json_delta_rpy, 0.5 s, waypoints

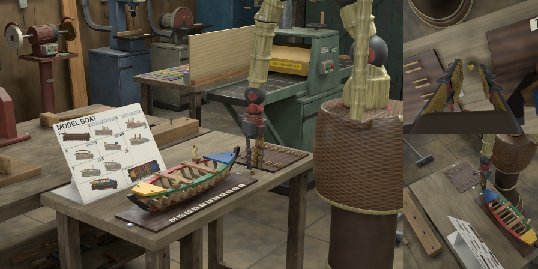R 415 140 38, 0 0 -100, 24 97 0, 32. Camera -837 1945 828, 62 -73 -29, -77 -64 0

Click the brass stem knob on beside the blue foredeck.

{"arm": {"position": {"x": 2.8, "y": -0.2, "z": -24.0}, "rotation": {"roll": -0.1, "pitch": -0.4, "yaw": 0.1}}}
